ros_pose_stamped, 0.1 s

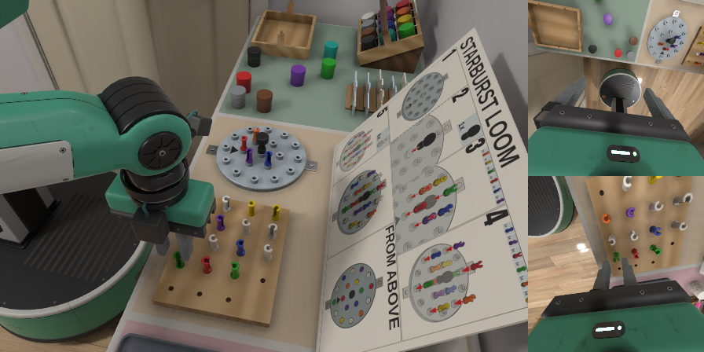R 598 -309 862, 0 0 -100, 100 0 0, 22. L 551 154 1119, 0 0 -100, 0 -100 0, 110. Camera 756 -556 1302, -12 67 -73, 98 22 4
right_pose: {position: {x: 0.5981, y: -0.3087, z: 0.8621}, orientation: {x: 0.707, y: 0.707, z: 0.002, w: 0.001}}
right_gripper: {position: 0.0220}
left_pose: {position: {x: 0.5511, y: 0.1545, z: 1.1193}, orientation: {x: -1.000, y: 0.000, z: 0.001, w: 0.000}}
left_gripper: {position: 0.1100}

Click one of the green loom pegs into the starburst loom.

right_pose: {position: {x: 0.5981, y: -0.3086, z: 0.8601}, orientation: {x: 0.707, y: 0.707, z: 0.002, w: 0.001}}
left_pose: {position: {x: 0.5512, y: 0.1544, z: 1.1193}, orientation: {x: -1.000, y: 0.000, z: 0.001, w: 0.000}}
